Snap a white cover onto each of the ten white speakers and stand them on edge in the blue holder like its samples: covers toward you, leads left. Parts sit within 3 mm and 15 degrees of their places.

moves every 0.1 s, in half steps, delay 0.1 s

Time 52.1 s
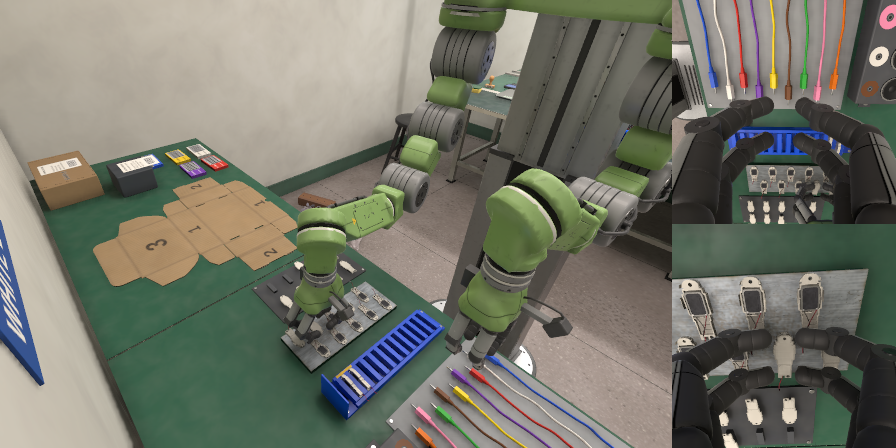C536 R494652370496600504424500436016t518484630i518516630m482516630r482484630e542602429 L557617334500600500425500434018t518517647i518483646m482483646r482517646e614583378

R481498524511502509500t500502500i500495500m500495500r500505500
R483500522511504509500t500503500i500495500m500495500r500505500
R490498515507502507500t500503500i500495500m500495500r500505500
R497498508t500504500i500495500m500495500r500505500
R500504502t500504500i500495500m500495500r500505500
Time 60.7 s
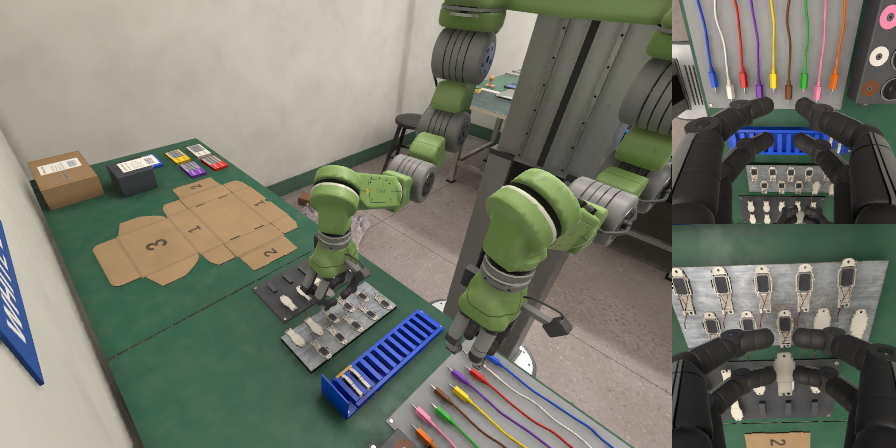C536 R502640379500600500425500434013t519485631i518515630m482515631r482485631e547601437 L557617334500600500425500434018t518517647i518483646m482483646r482517646e614583378

R512532485
R514546486r500503498
R512546487500500500500
R509538493
R504526499
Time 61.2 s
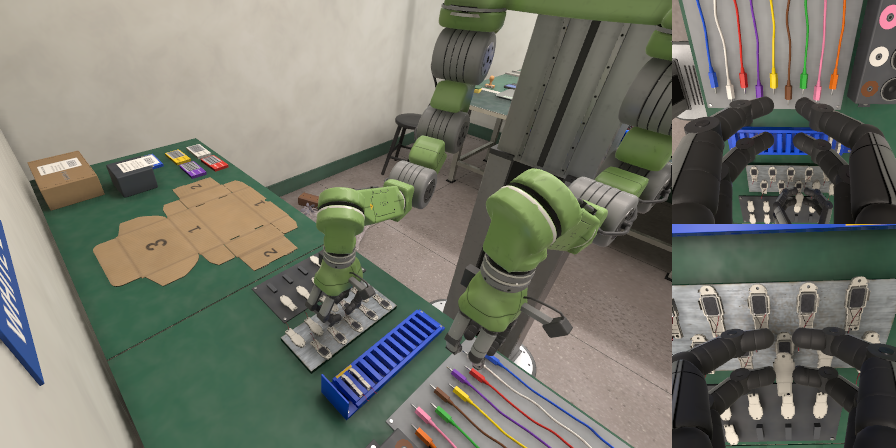C536 R505649375500600500425500434013t519485631i518515630m482515631r482485630e549605436 L557617334500600500425500434018t518517647i518483646m482483646r482517646e614583378

R502518502
R500510502r500504499
R502506502
hold
Rm500497499
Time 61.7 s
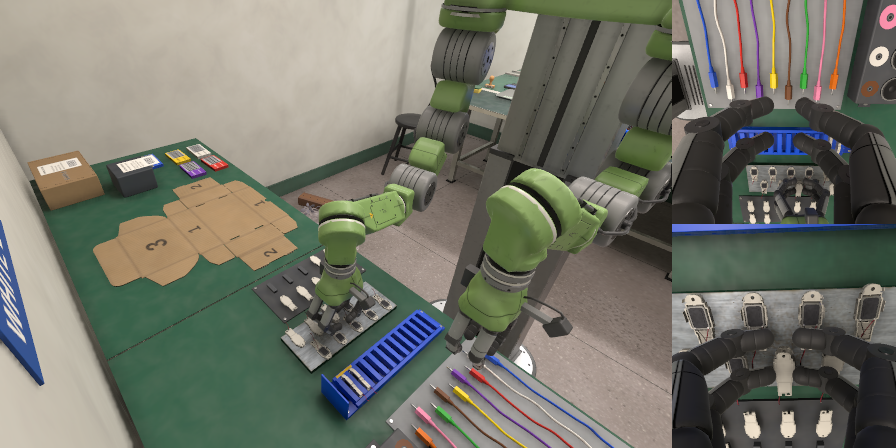C536 R505654375500600500425500434013t519485631i518515630m482515631r482485631e549607437 L557617334500600500425500434018t518517647i518483646m482483646r482517646e614583378

Rt500494500i500506500m500504499r500497498
Rm500505499r500496498
Rm500506499r500495499
Rm500504501r500496501
hold
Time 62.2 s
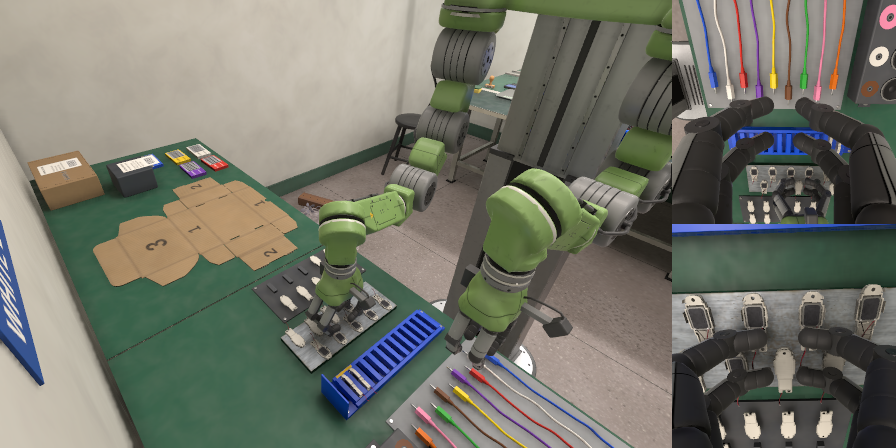C536 R505654375500600500425500434024t519480631i518520631m482519630r482482629e549607437 L557617334500600500425500434018t518517647i518483646m482483646r482517646e614583378

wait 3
R500496502
hold
R502494502
R502490502
R502490500
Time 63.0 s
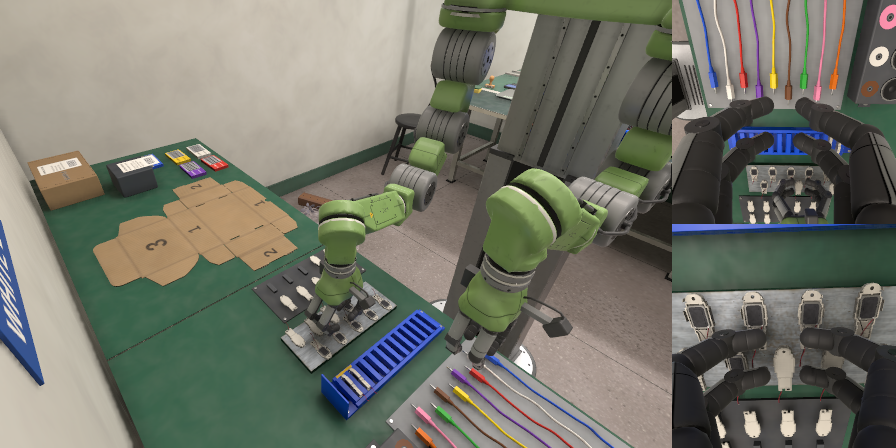C536 R505653375500600500425500434025t519479631i518520631m482521631r482480630e549607437 L557617334500600500425500434018t518517647i518483646m482483646r482517646e614583378

hold
hold
hold
R493498511505500505500t500507500i500495500m500495500r500504500
R483498522511500507500
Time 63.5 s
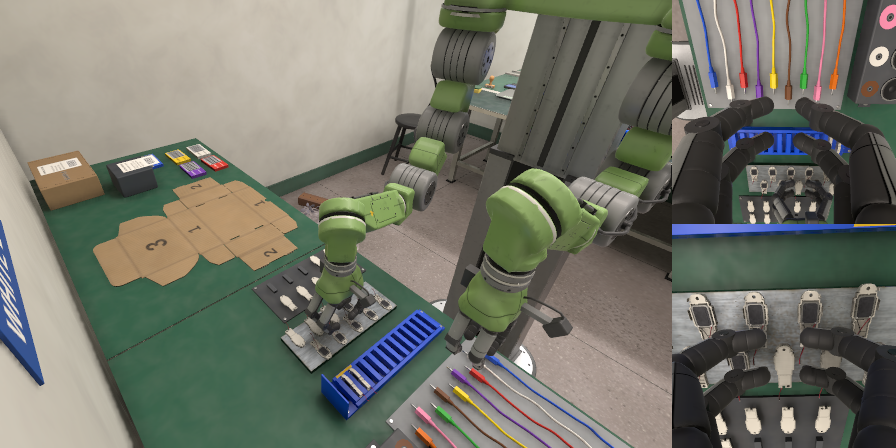C536 R505652375500600500425500434025t519479631i518520631m482521631r482480630e549606437 L557617334500600500425500434018t518517647i518483646m482483646r482517646e614583378

R481500526513500510500i500495500m500495500r500505500
R481500526511498509500t500503500i500495500m500495500r500505500
R481500526511498511500t500502500i500495500m500495500r500504500
R481498524511500511500t500502500i500495500m500495500r500505500
R490498515507500507500t500503500i500495500m500495500r500505500
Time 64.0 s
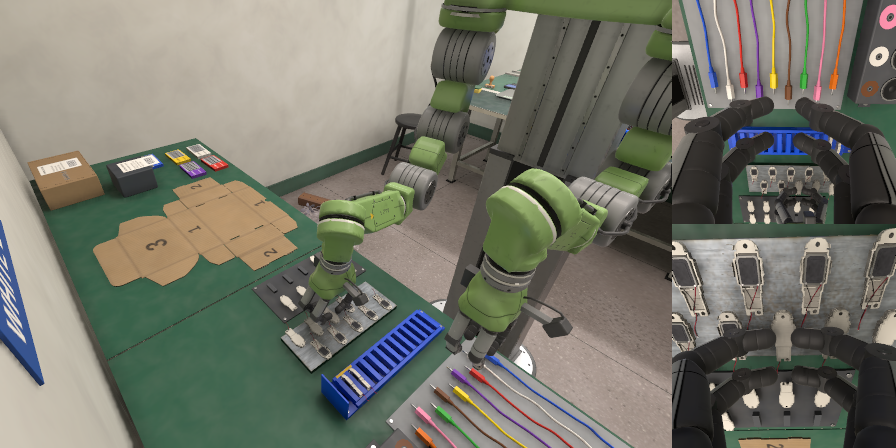C536 R499652382490599511426500433009t519487631i518513631m482513631r482487630e549606437 L557617334500600500425500434018t518517647i518483646m482483646r482517646e614583378

R497500506504500502500t500503500i500495500m500495500
R502506502t500504500i500495500m500495500r500505500
R502510502t500504500i500495500m500495500r500505500
R502518502t500504500m500496500r500505500
R503526504t500504500
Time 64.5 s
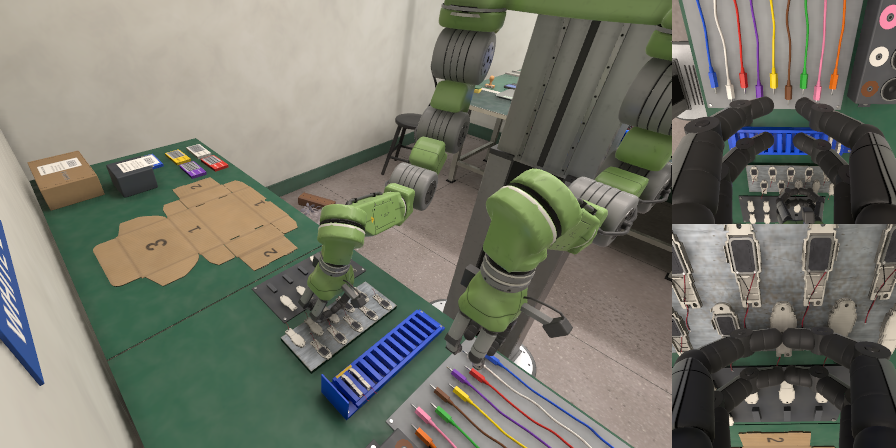C536 R498654383488598513426500433000t519492630i518506630m482507631r482493631e549606437 L557617334500600500425500434018t518517647i518483646m482483646r482517646e614583378

R507536507t500502499i500495498m500493496r500506497
R507544509t500508494i500484490m500483487r500516488
R505544509t500514490i500475482m500474478r500525479
R503538510t500516491i500473482m500473476r500526477
R501520510t500515493i500475484
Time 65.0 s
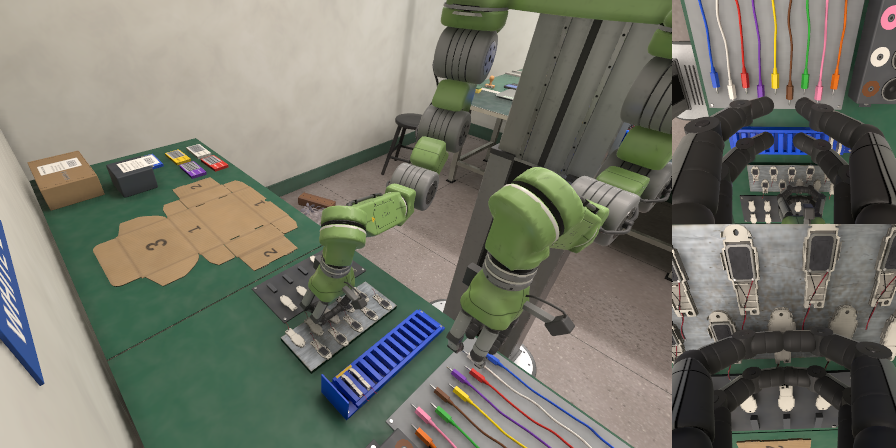C536 R499655382488599510426498433000t519495625i518505626m482505630r482495630e549607437 L557617334499600500425500434018t518517647i518483646m482483646r482517646e613583378

R501504508i500474484m500474478
R501490506
R501476508504494501500r500525479
R497462522504462497500t500508494i500484488m500483486r500517487
R493456539505426491500t500495499i500502497m500501496r500499496
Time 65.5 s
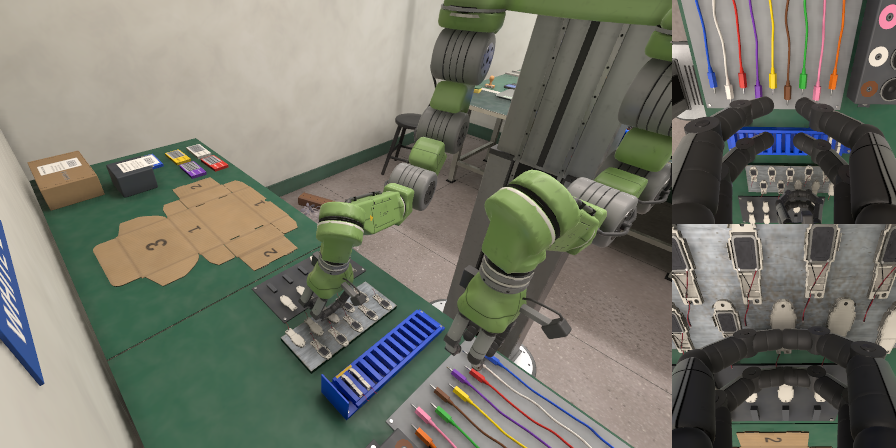C536 R498652383489599512429501430000t519494629i518504630m482505630r482495630e549606437 L556618334500600500425500434018t518517647i518483646m482483646r482517646e613583378

R491466551506406487500t500485502i500516501m500515501r500485501
R491478553508400485500t500485503i500518502m500516502r500484502
R489486551508400485500
R489488551506400487500i500507501m500507501
R489492551504398488500t500499500
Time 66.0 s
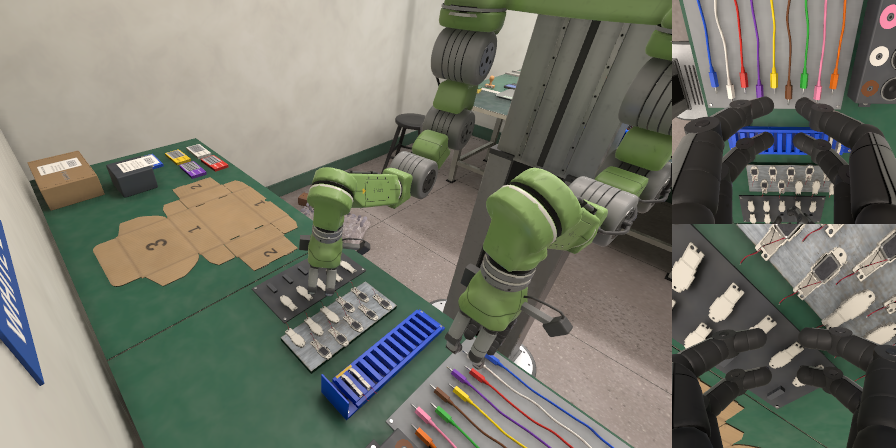C536 R495645396492599509507509401025t519479631i518520631m482520631r482480630e550603445 L557617334500600500425500434018t518517647i518483646m482483646r482517646e613583378

R491492551504398488500
R491494553503398490500
R491494553503398490500
R489496551503398490500
R489498551501398492500
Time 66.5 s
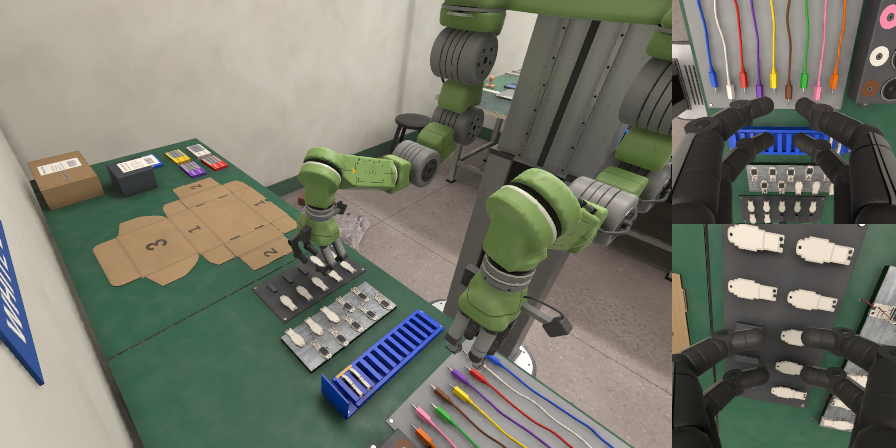C536 R492643410495600505585506447027t519478631i518521631m482521631r482479631e553600454 L557617334500600500425500434018t518517647i518483646m482483646r482517646e613583378

R491500551501398494500
R491500551501398494500
R491502551499398494500
R492506549499402496500
R493510541499420496500
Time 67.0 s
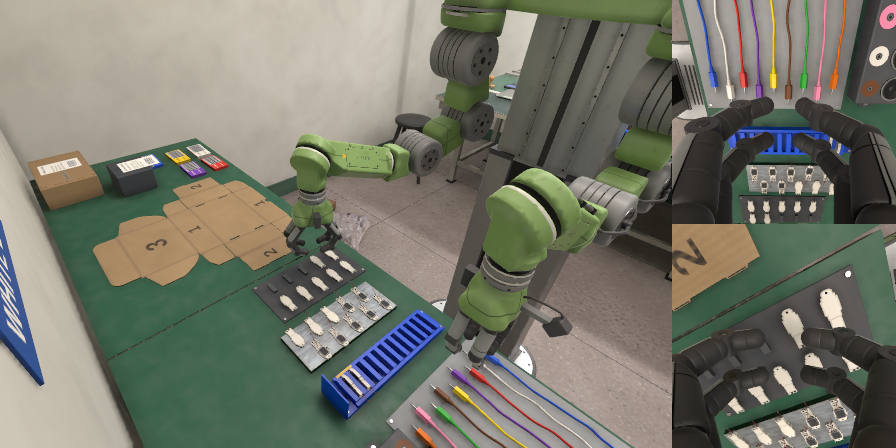C536 R489644423499600501593501536027t519478631i518521631m482521631r482479631e555595461 L557617334500600500425500434018t518517647i518483646m482483646r482517646e613583378

R496512530498442498500e503482510 Le498502500
R498508516500470500500
R501502506500490500500
R502500500
hold
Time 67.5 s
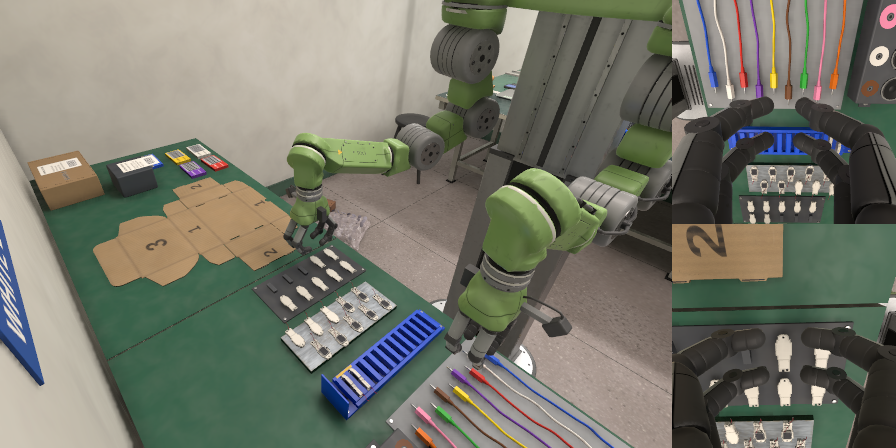C536 R488646428501600500574500567027t519478631i518521631m482521631r482479631e556593463 L557617334500600500425500434018t518517647i518483646m482483646r482517646e613583378

R502502500
R502522500
R502542500500500502500
R502542500
R502532500
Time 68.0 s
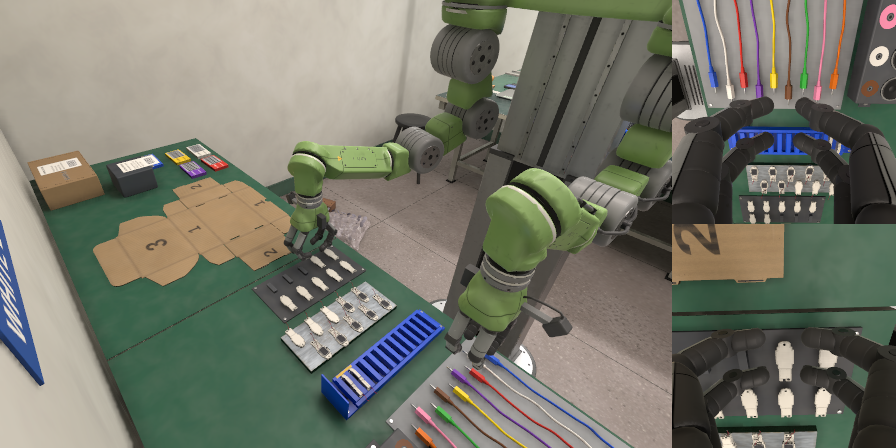C536 R488652428500600500575500567027t519478631i518521631m482521631r482479631e556595463 L557617334500600500425500434018t518517647i518483646m482483646r482517646e613583378

R500520498
R502512500t500504500i500497500m500497500r500503500
Rt500507500i500495500m500495500r500505500
Ri500495500m500495500r500505500
Rt500501500i500498500m500498500r500502500
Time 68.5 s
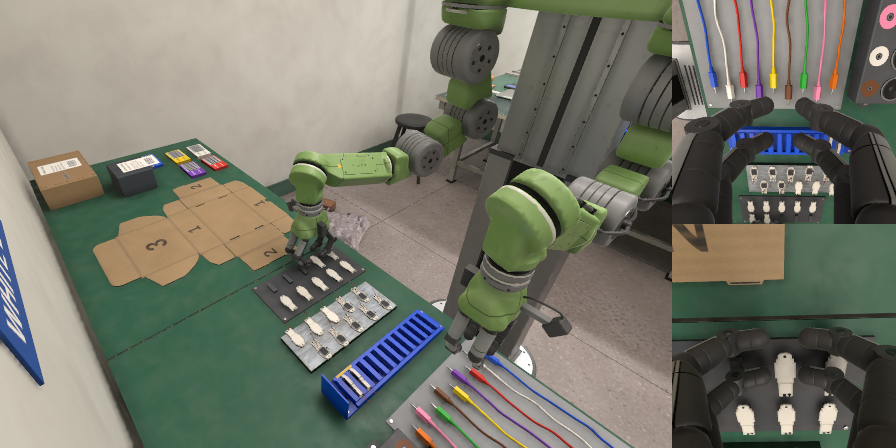C536 R488656428500600500575500567019t519483631i518518631m482518631r482482631e557597464 L557617334500600500425500434018t518517647i518483646m482483646r482517646e613583378

Rt500503497i500493496m500493496r500507496
Rt500499500i500498500m500498500r500502500
Rt500501499i500495498m500495498r500505498
Rt500506497i500489495m500487494r500513494
Rt500511493i500483490m500481489r500518489
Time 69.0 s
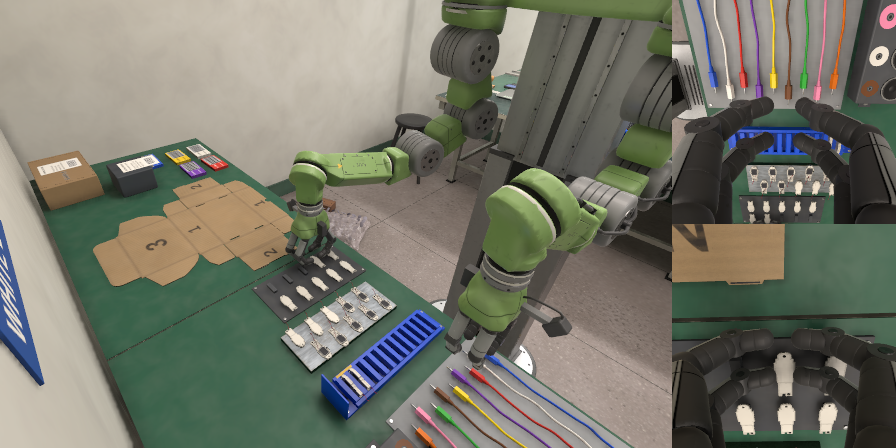C536 R488656428500600500575500567011t519485630i518513629m482515630r482485630e557597464 L557617334500600500425500434018t518517647i518483646m482483646r482517646e613583378

Rt500507496i500489494m500484491r500516491
Rt500495504i500509506m500499501r500500501
hold
Ri500510505
R502494500
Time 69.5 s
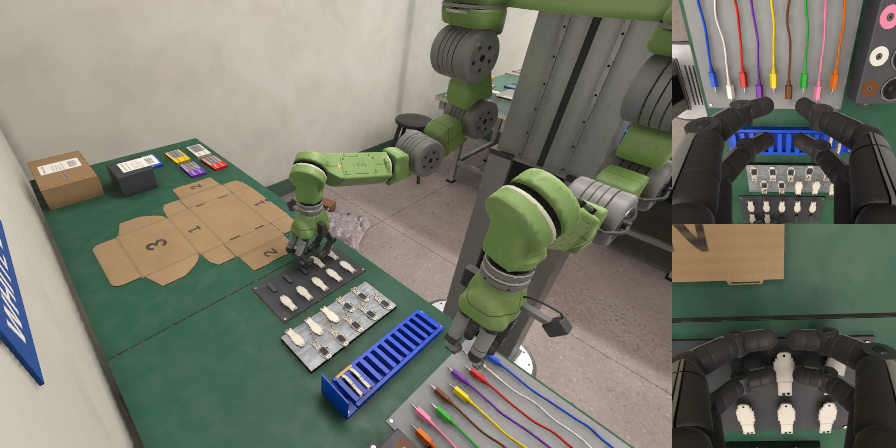C536 R488656428500600500575500567010t519486630i518513630m482515631r482485631e557597464 L557617334500600500425500434018t518517647i518483646m482483646r482517646e613583378

R502484498500502500500m500500499r500501500
R505470491500520500500
R511460481500542500500
R518460470500566500500r500501499
R523466463500584500500
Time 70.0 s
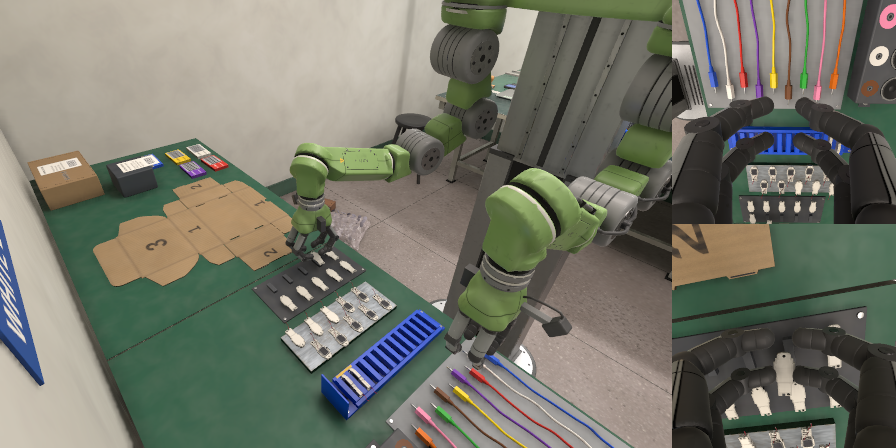C536 R490649425500600500587500550013t519486631i518515630m482515631r482485631e557596463 L557617334500600500425500434018t518517647i518483646m482483646r482517646e613583378

R524472459500594500500
R524478457500596500500m500499500
R524482457500596500500
R526484459498594500500
R526486459498594500500
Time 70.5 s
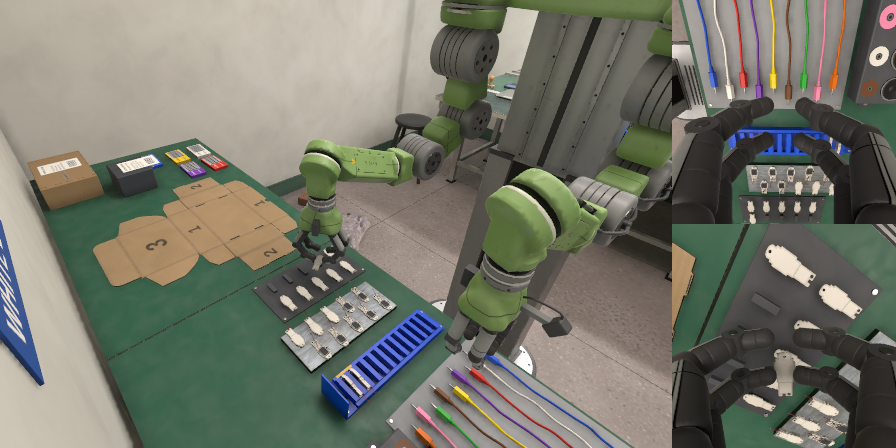C536 R496643413499600501594501467013t519486631i518515630m482515631r482485631e556597459 L557617334500600500425500434018t518517647i518483646m482483646r482517646e613583378

R526486457498596500500m500498500
R524488457498596500500
R524490459498594498500
R524492459500594498500m500498499
R524492459500596500500
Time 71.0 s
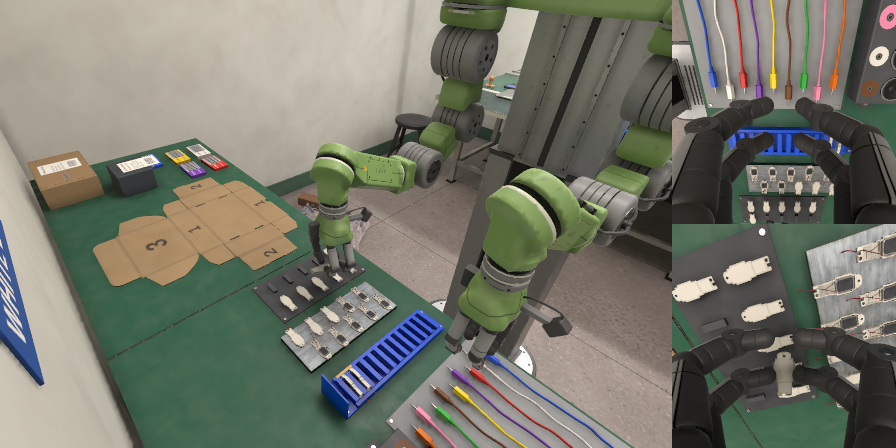C536 R503640401500600501527501404013t519486631i518515630m482515631r482485631e555601453 L557617334500600500425500434018t518517647i518483646m482483646r482517646e613583378

R524492457498596500500
R526494459498594500500r500502499
R526494459498594500500
R523496461500592500500m500499498
R519500466500576500500
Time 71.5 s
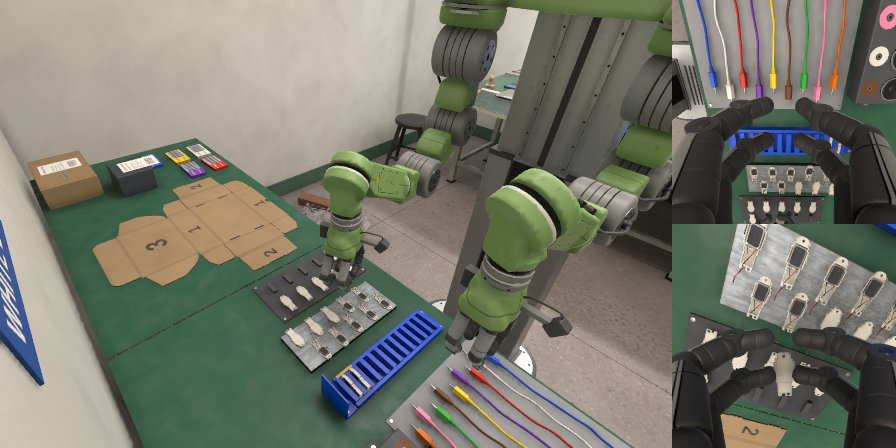C536 R509639390500600501445500417013t519486631i518515630m482515631r482485631e554604446 L557617334500600500425500434018t518517647i518483646m482483646r482517646e613583378

R513502477498554500500
R507502489498530500500m500498499
R504500499
Rr500503499
hold
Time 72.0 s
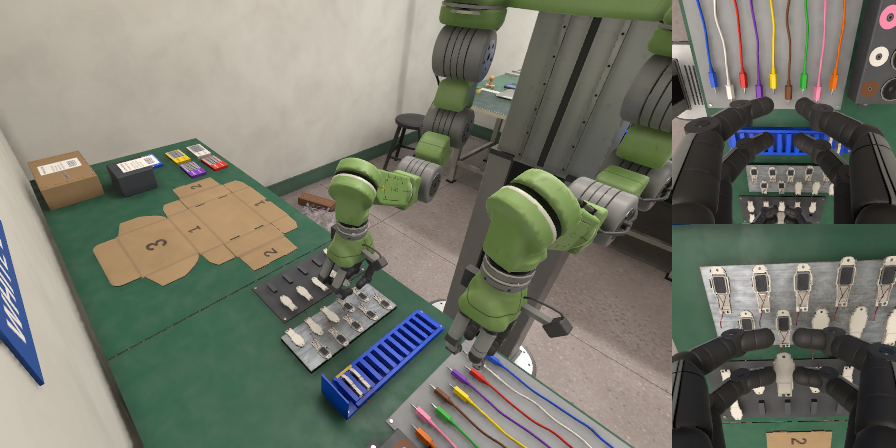C536 R511640386500600500425500434013t519486631i518515630m482515630r482485631e554605444 L557617334500600500425500434018t518517647i518483646m482483646r482517646e613583378

Rm500498500
R504504499
R509518491500498500500e504506499
R514532486500496500500m500497499e506508501
R516544486500496500500e510514503
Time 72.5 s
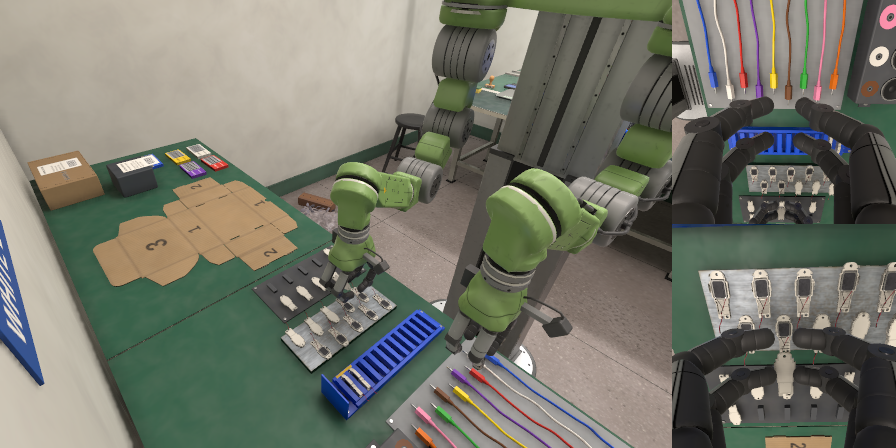C536 R512642385500600500426500433013t519486631i518515630m482515631r482485631e554605444 L557617334500600500425500434018t518517647i518483646m482483646r482517646e613583378

R514546488
R509540493498498500500
R504528497
R502518500
R502510502
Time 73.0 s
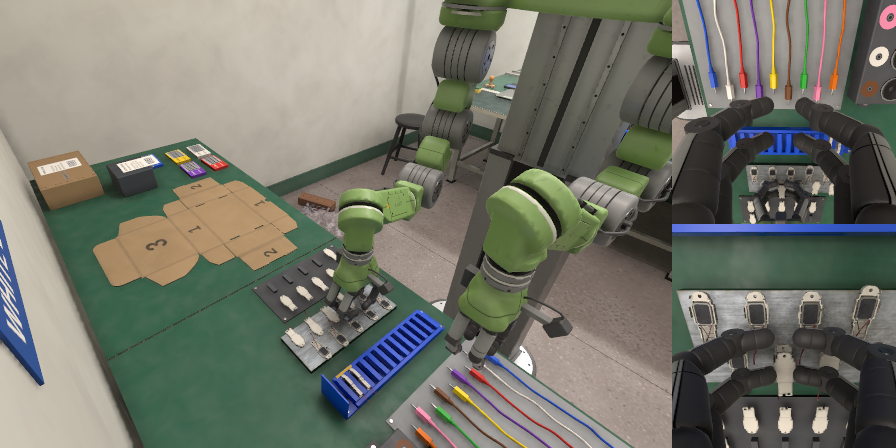C536 R514653382500600500427500432013t519486631i518515630m482515631r482485631e556609444 L557617334500600500425500434018t518517647i518483646m482483646r482517646e613583378

R501506504m500496498
R502504502
hold
Rt500495500i500505500m500502499r500497499
Rt500494500i500506500m500504499r500495499
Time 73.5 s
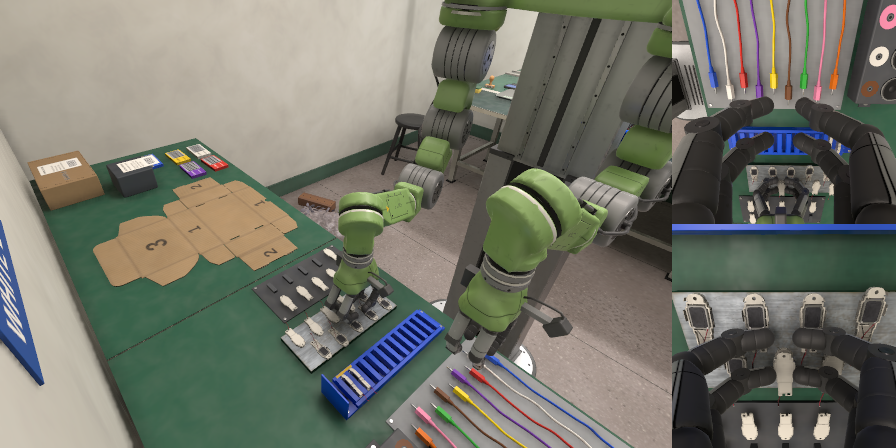C536 R514654382500600500427500432013t519485631i518515630m482515631r482485631e556610445 L557617334500600500425500434018t518517647i518483646m482483646r482517646e613583378

R502496502m500505499r500495499
Rm500504500r500496500
Rm500503501
Rr500499501
hold
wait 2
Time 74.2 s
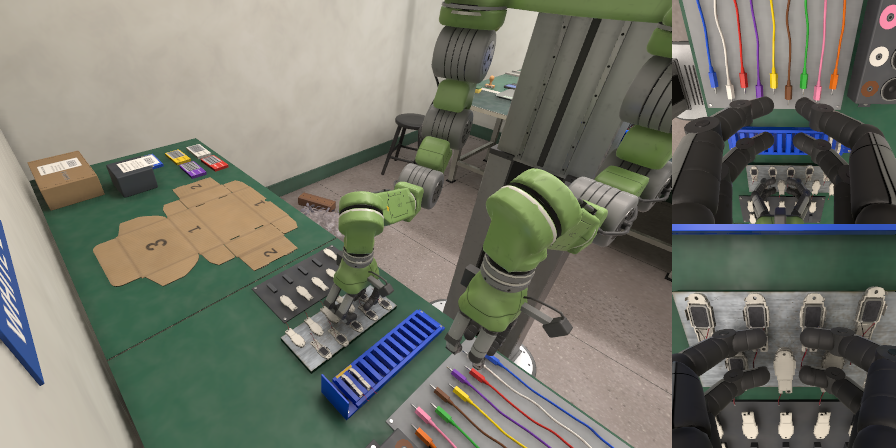C536 R514654382500600500427500432025t519479631i518521631m482520631r482479631e556610445 L557617334500600500425500434018t518517647i518483646m482483646r482517646e613583378

hold
R500496502
R500490502
R502488500
hold
R502498502
hold
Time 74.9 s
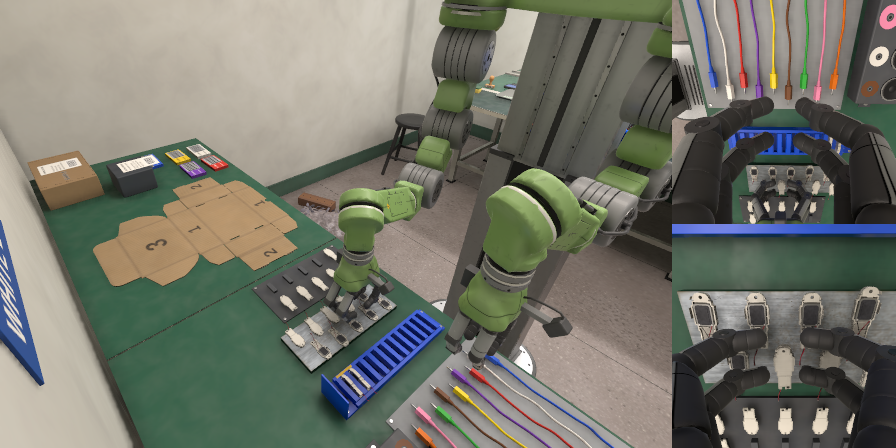C536 R514652382500600500427500432025t519479631i518521631m482520631r482479631e556610444 L557617334500600500425500434018t518517647i518483646m482483646r482517646e613583378

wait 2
R491498511505500505500t500503500i500498500m500498500r500502500
R483498520511500509500t500506500i500495500m500495500r500505500
R479500525511500511500r500505500
R479500525511500511500i500495500m500495500r500505500
R479500525513500512500t500502500i500495500m500495500r500505500
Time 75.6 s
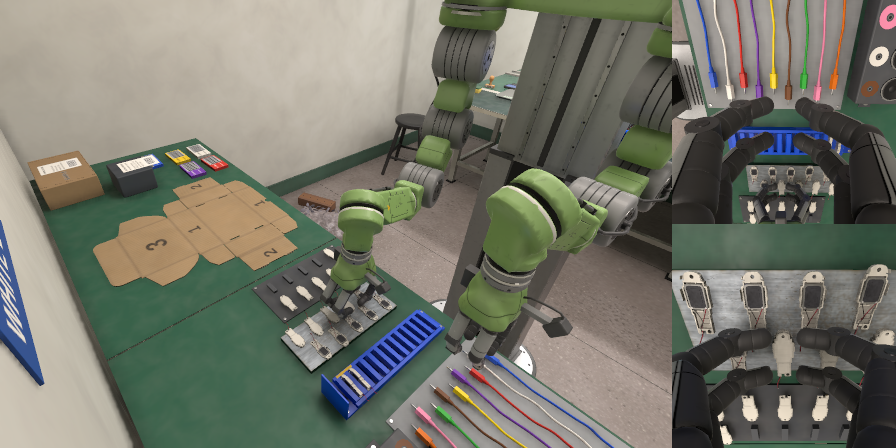C536 R511652386495600505427500432016t519484631i518517631m482517631r482483631e556609445 L557617334500600500425500434018t518517647i518483646m482483646r482517646e613583378

R481498524513500512500t500502500i500495500m500495500r500505500
R488498517t500503500i500495500m500495500r500505500
R497500508t500504500i500495500m500495500r500505500
R502506502t500504500i500495500m500495500r500505500
R502512500t500504500i500495500m500495500r500505500
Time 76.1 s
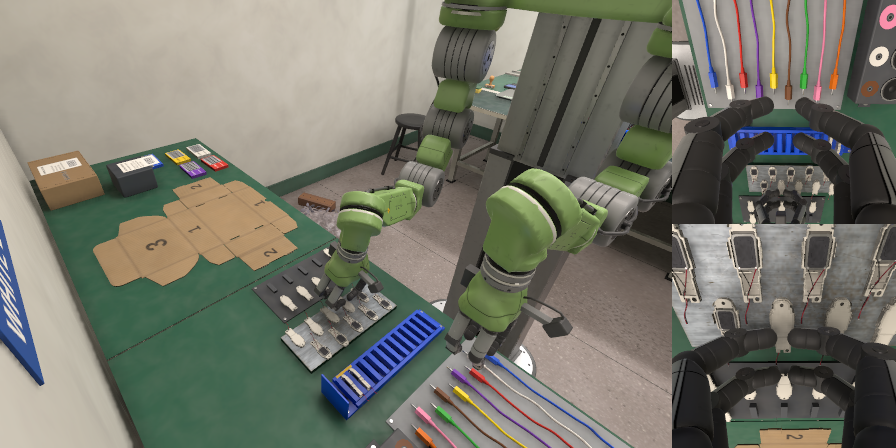C536 R506652390488598513427500432006t519488631i518510631m482510631r482490631e556609445 L557617334500600500425500434018t518517647i518483646m482483646r482517646e613583378

R502518502t500504500i500495500m500495500r500505500
R503524504t500504500
R505534507t500503501
R505542509t500500501i500501501m500498498
R505542509t500504498i500490495m500488491r500513491
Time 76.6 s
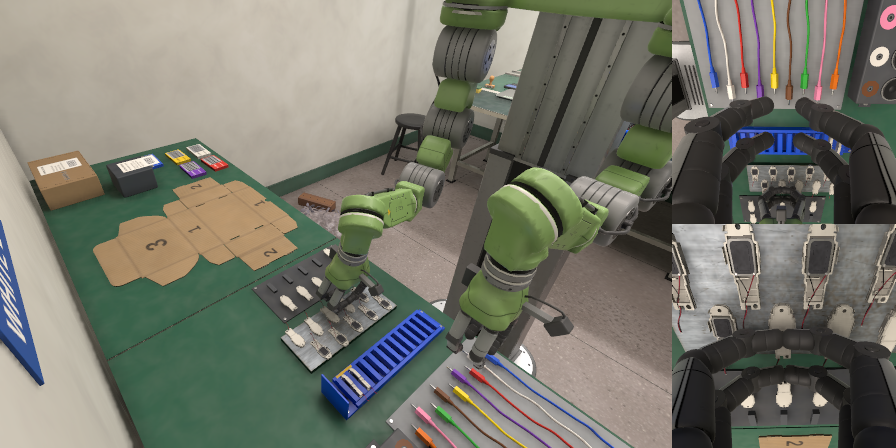C536 R507654390487599511427498431000t519494628i518506629m482506632r482493632e556610445 L557617334500600500425500434018t518517647i518483646m482483646r482517646e613583378

Rt500510494i500480488m500478482r500522482
R501520508t500514493i500474484m500472476r500528475
R501502508
R499488506r500527477
R501476506506494501500t500514491m500474478r500526478
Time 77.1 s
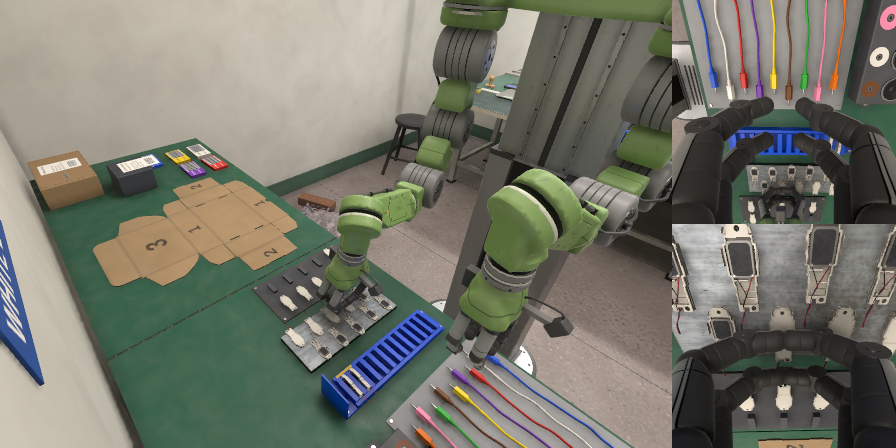C536 R507655390488599511427499432000t519495627i518505628m482505630r482495630e556610445 L557618334500600500425500434018t518517647i518483646m482483646r482517646e613583378

R497462522504462497500t500507494i500484488m500482486r500518486
R495456540505426491500t500494501i500502497m500501496r500499496
R493464552508406487500t500485503i500516501m500515501r500485500
R491478553508402487500t500485504i500517502m500516502r500484501
R489488553508400487500t500489502m500514503
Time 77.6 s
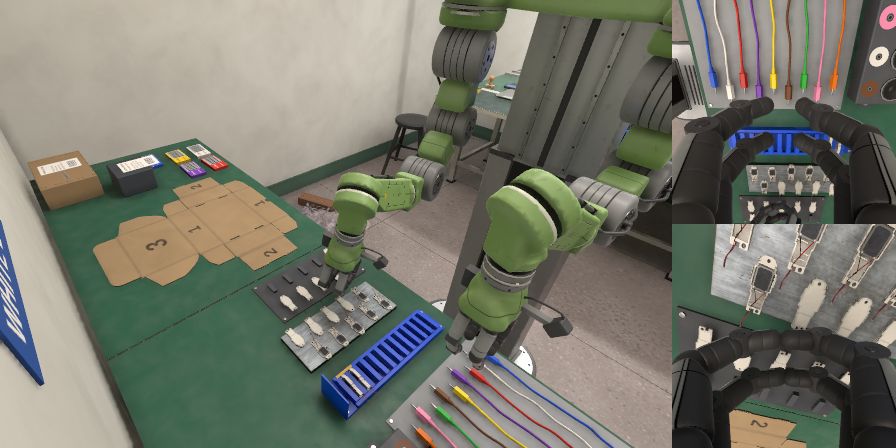C536 R505647397489599510464505407002t519489629i518507628m482508628r482492628e557606450 L557617334500600500425500434018t518517647i518483646m482483646r482517646e613583378

R487490551508400487500i500507501m500507501r500493501
R489490551506400489500t500499499
R491492551504400488500
R493494552503398490500
R491496551503398490500
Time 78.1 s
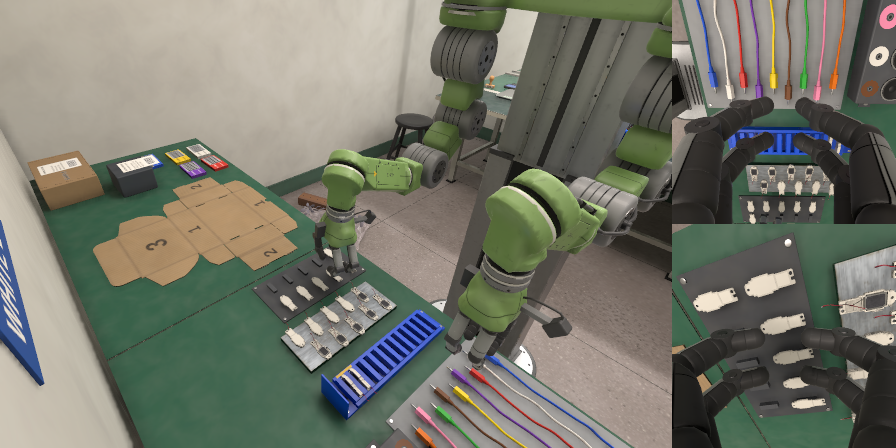C536 R502644410493600506553509415027t519478631i518521631m482522631r482479630e560602459 L557617334500600500425500434018t518517647i518483646m482483646r482517646e613583378

R491496551503400492500
R491498551503400492500
R489500551501398494500
R489500551501398494500
R491502551501400496500e512474518 Le498502500
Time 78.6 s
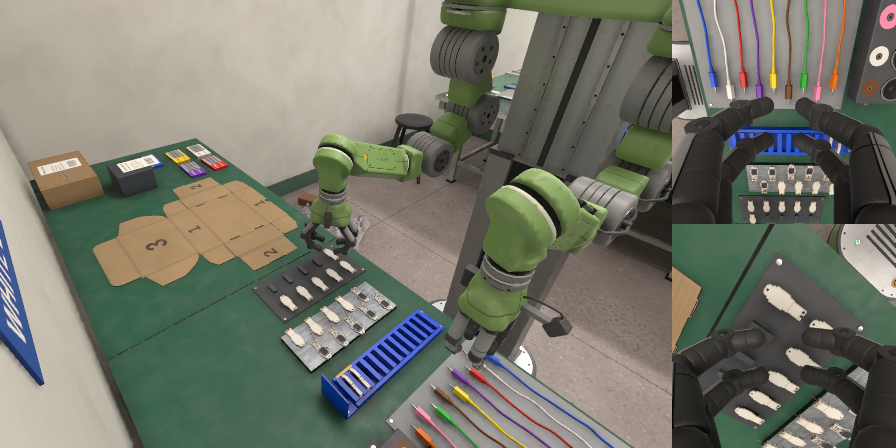C536 R499643424496600503600504491027t519478631i518521631m482522631r482479630e563598465 L557617334500600500425500434018t518517647i518483646m482483646r482517646e613583378

R491506551499404496500e510486515
R493510541499420496500
R496514530500442498500
R498508516500470500500
R501502506500490500500
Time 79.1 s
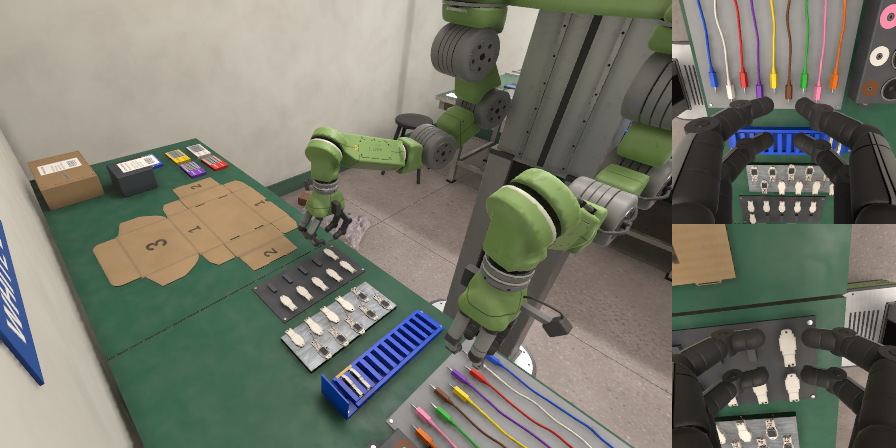C536 R497645435500600500578500563027t519478631i518521631m482522631r482479630e566594469 L557617334500600500425500434018t518517647i518483646m482483646r482517646e613583378

R502498500
hold
R502502500
R502522500
R502542500
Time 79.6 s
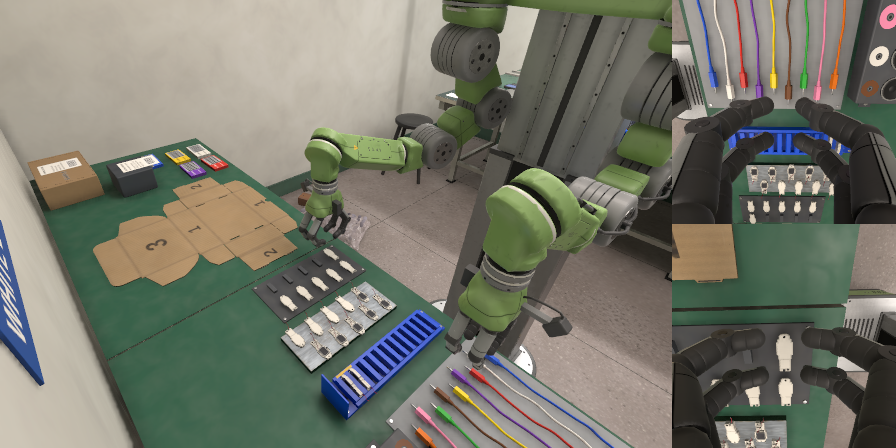C536 R497646436500600500575500566027t519478631i518521631m482522631r482479630e566594469 L557617334500600500425500434018t518517647i518483646m482483646r482517646e613583378

R502544500
R502534498
R502520500
R502510500500498500500t500504500i500497500m500497500r500503500
Rt500507500i500495500m500495500r500505500
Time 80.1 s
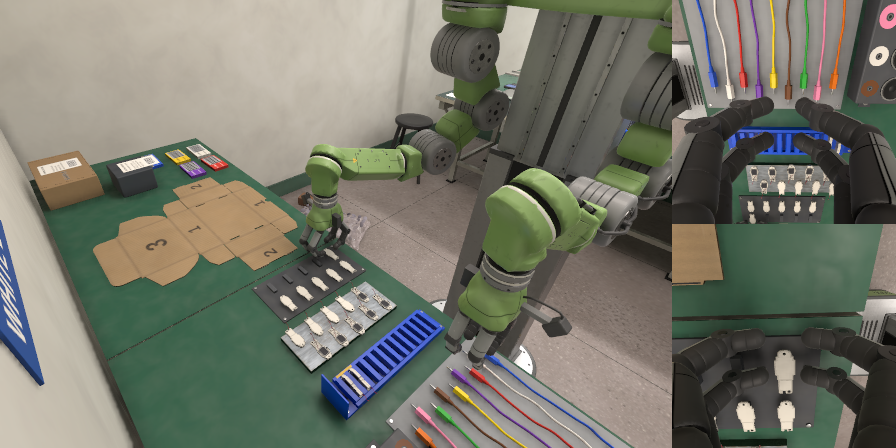C536 R497655435500600500575500566027t519478631i518521631m482522631r482479630e566598469 L557617334500600500425500434018t518517647i518483646m482483646r482517646e613583378

Ri500495500m500495500
Ri500495500m500495500r500505500
Rt500500499i500497498m500496498r500503498
Rt500505496i500488494m500488494r500512494
Rt500498500i500499500m500499500r500501500
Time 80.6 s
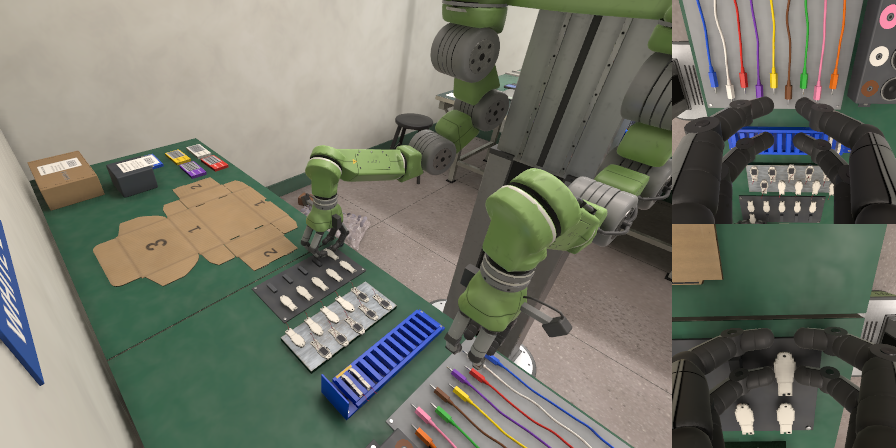C536 R497656435500600500574500567014t519485630i518515630m482515630r482484630e566599469 L557617334500600500425500434018t518517647i518483646m482483646r482517646e613583378

Rt500503498i500493497m500491496r500509496
Rt500506497i500490495m500484491r500515492
Rt500500501i500504502m500499500r500501500
Rt500497503r500501501
hold
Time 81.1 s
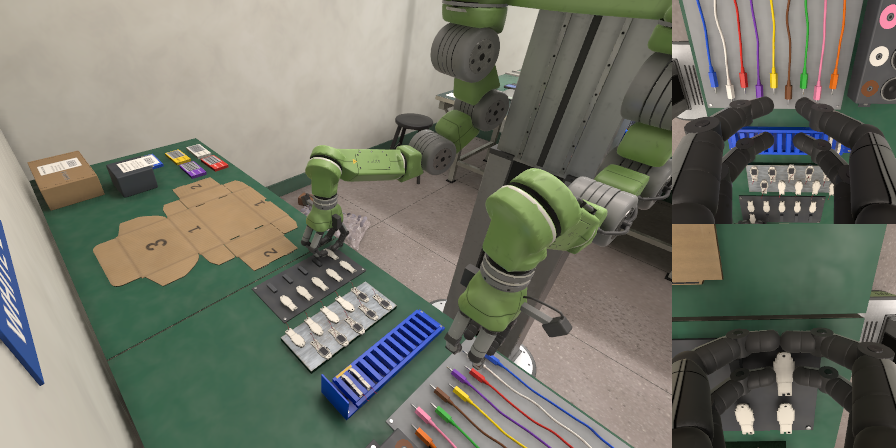C536 R497656435500600500574500567000t519490627i518505626m482515630r482485630e566599469 L557617334500600500425500434018t518517647i518483646m482483646r482517646e613583378

hold
R502494502
R502486500500504500500m500499500
R507470491500522500500
R513460479500544500500
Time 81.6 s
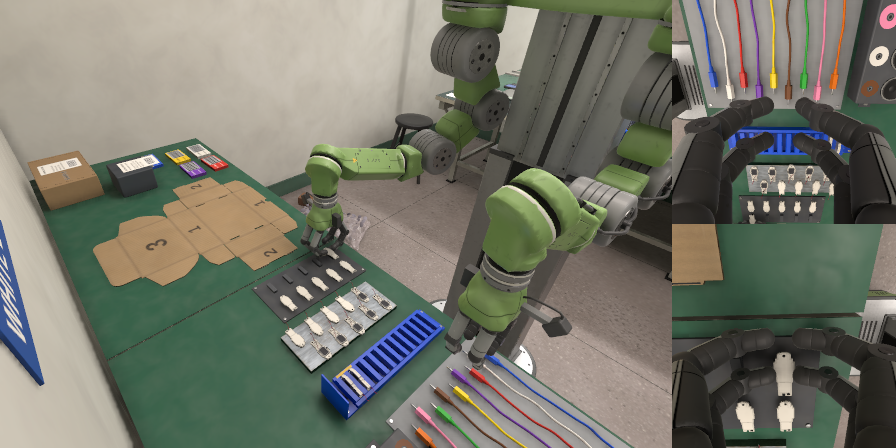C536 R497655435500600500575500566013t519486631i518514630m482515631r482485631e566598469 L557617334500600500425500434018t518517647i518483646m482483646r482517646e613583378

R518458470500568500500
R521466462500586500500
R524474457500596500500
R524478457500598500500r500502499
R524482457500598500500
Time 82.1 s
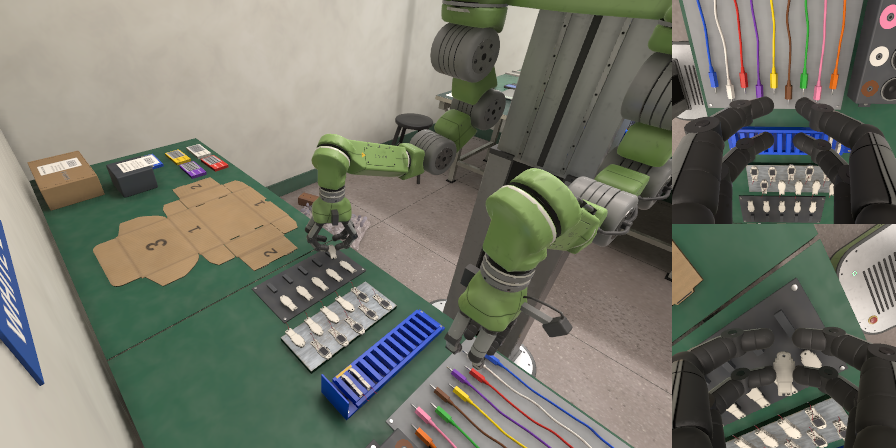C536 R502646427499600500600501509013t519485631i518514630m482515631r482485631e566598467 L557617334500600500425500434018t518517647i518483646m482483646r482517646e613583378

R524484457498598500500
R526486459498598500500
R526486459498598500500e492506483
R524488459500596500500e492498483
R524490459500596498500e492492483 Le498502500
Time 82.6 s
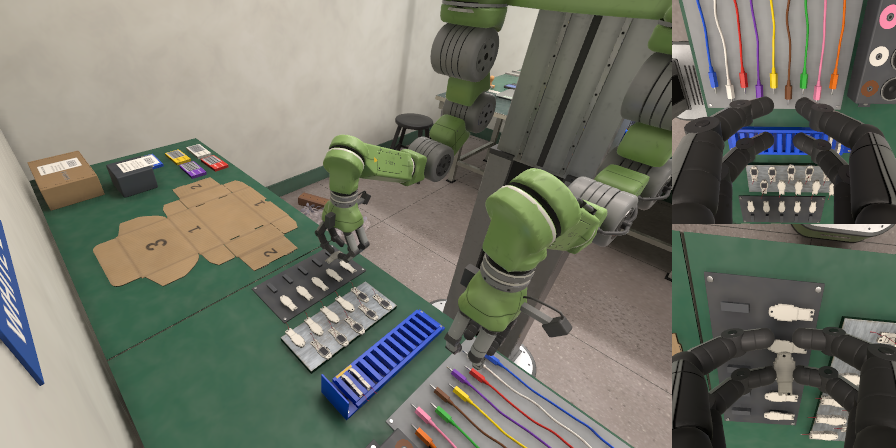C536 R508642415499600500569501427013t519485631i518514630m482515631r482485631e564601464 L557617334500600500425500434018t518517647i518483646m482483646r482517646e613583378

R524492457498598500500m500498499r500502498
R524492457498598500500
R524492459498598500500
R524492459498598500500
R524496459498596500500
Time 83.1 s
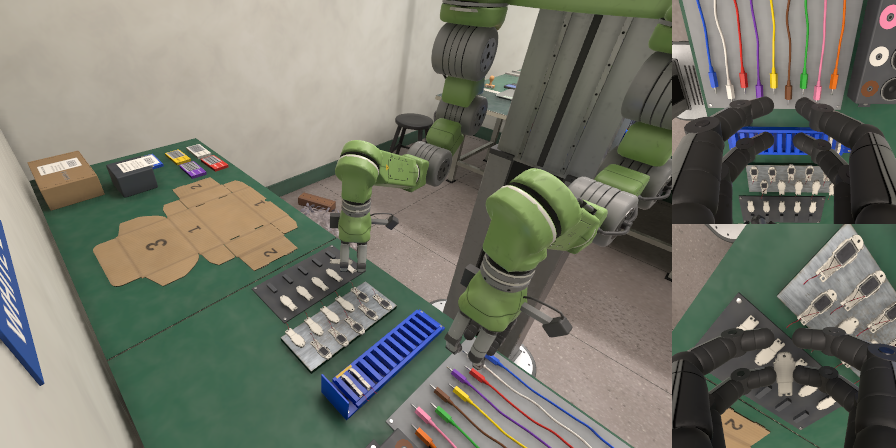C536 R514640404500600501487500401013t519485631i518514630m482515631r482485630e562602458 L557617334500600500425500434018t518517647i518483646m482483646r482517646e613583378

R524498459498594500500r500502499
R519500466500578500500
R513502477500556500500
R509502489498530500500
R504500499498510500500m500497498
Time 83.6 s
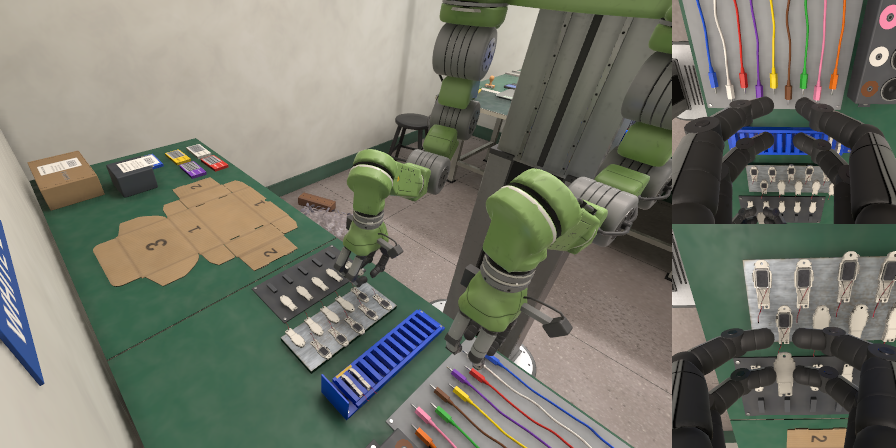C536 R519640394500600501423500436013t519485631i518514630m482515631r482485630e561605453 L557617334500600500425500434018t518517647i518483646m482483646r482517646e613583378

hold
hold
Rr500503500
hold
R504508497500498500500
